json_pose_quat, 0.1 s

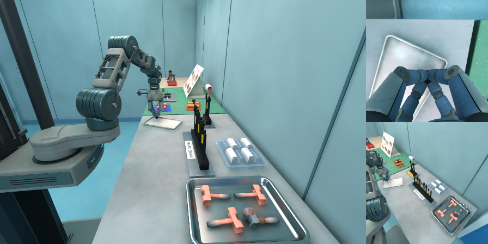R 404 449 46, 0 0 -100, 74 67 0, 6, tips 0 -11 158, 12 0 157, 0 14 158, -13 0 157. Base. Camera 446 -592 435, 11 91 -40, 99 -12 0
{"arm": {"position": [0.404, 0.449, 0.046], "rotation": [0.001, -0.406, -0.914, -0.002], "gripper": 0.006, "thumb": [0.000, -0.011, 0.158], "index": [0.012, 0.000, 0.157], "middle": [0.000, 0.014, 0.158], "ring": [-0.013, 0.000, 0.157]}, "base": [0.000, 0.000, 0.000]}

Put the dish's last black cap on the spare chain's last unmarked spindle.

{"arm": {"position": [0.404, 0.445, 0.077], "gripper": 0.000, "thumb": [0.000, -0.001, 0.153], "index": [-0.001, 0.000, 0.150], "middle": [0.000, -0.002, 0.150], "ring": [-0.001, 0.000, 0.151]}}
